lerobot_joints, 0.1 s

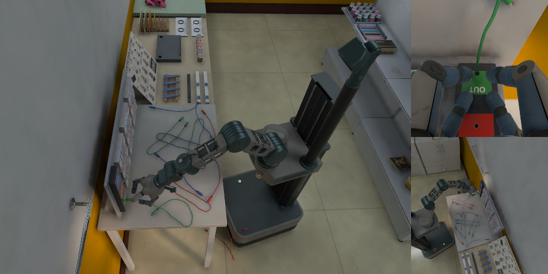R joints -50 49 42 85 11 15 -35, 776 84 915, 61 -16 -78, 71 54 45, 35, tips 0 -26 158, 26 0 157, 0 28 158, -28 0 158. Torso joints 578. Base. Camera 750 764 2189, -23 -57 -79, -94 33 4
{"j1.pos": -50.5, "j2.pos": 49.0, "j3.pos": 41.8, "j4.pos": 85.2, "j5.pos": 10.5, "j6.pos": 14.7, "j7.pos": -34.8, "grip.pos": 22, "thumb_x.pos": 0.0, "thumb_y.pos": -26.1, "thumb_z.pos": 157.6, "index_x.pos": 25.5, "index_y.pos": 0.0, "index_z.pos": 157.2, "middle_x.pos": 0.0, "middle_y.pos": 27.6, "middle_z.pos": 158.0, "ring_x.pos": -27.7, "ring_y.pos": 0.0, "ring_z.pos": 158.0, "t1.pos": 577.6, "forward.pos": 0.0, "left.pos": 0.0, "turn_left.pos": 0.0}

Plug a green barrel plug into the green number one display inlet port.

{"j1.pos": -51.1, "j2.pos": 48.8, "j3.pos": 38.0, "j4.pos": 88.7, "j5.pos": 7.4, "j6.pos": 21.7, "j7.pos": -37.0, "grip.pos": 21, "thumb_x.pos": 0.0, "thumb_y.pos": -25.8, "thumb_z.pos": 157.5, "index_x.pos": 25.6, "index_y.pos": 0.0, "index_z.pos": 156.9, "middle_x.pos": 0.0, "middle_y.pos": 26.1, "middle_z.pos": 157.8, "ring_x.pos": -26.2, "ring_y.pos": 0.0, "ring_z.pos": 157.5, "t1.pos": 576.8, "forward.pos": 0.0, "left.pos": 0.0, "turn_left.pos": 0.0}
